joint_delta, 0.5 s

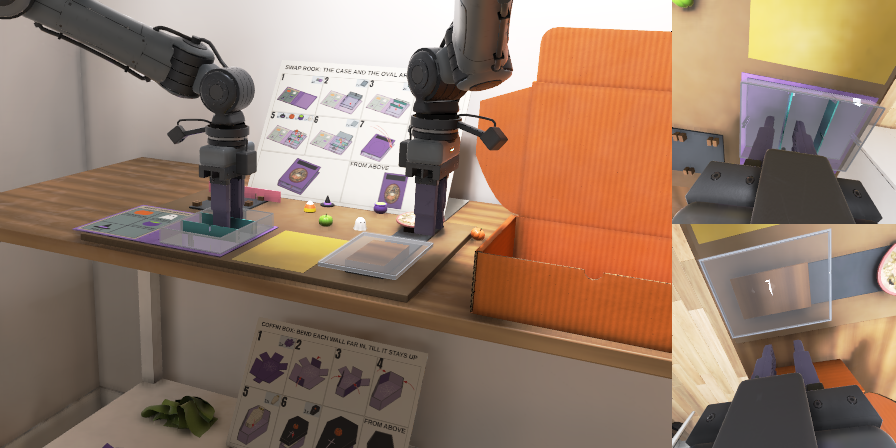R joints -34 25 -8 110 -40 -66 -32, 183 -261 87, 0 0 -100, 100 0 0, 28. L joints -4 24 -53 92 -30 -68 -6, 208 91 38, 0 0 -100, -100 0 0, 28. Torso joints 757. Base. Camera -810 -559 376, 88 39 -28, 42 -91 3

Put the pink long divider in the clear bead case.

L474459668532347444493500 B500500500
